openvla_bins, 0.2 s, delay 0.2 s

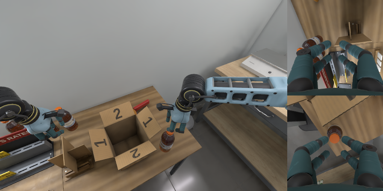R 124 125 548, -11 66 74, 6 -74 67, 26, tips 18 -21 131, 19 21 131, -19 21 131, -19 -21 131. L -347 132 511, 2 50 86, 24 84 -49, 16, tips 19 16 131, 19 -16 131, -19 -16 131, -19 15 131. Base. Head 0 48. Camera 750, 0 -67 -74

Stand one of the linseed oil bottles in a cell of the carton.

128 128 128 128 128 128 60 128 128 128 128 128 128 128 128 128 128 128 128 128 132 129 127 128 126 37 128 128 128 128 128 128 128 128 128 128 128 128 128 128 128 128 128
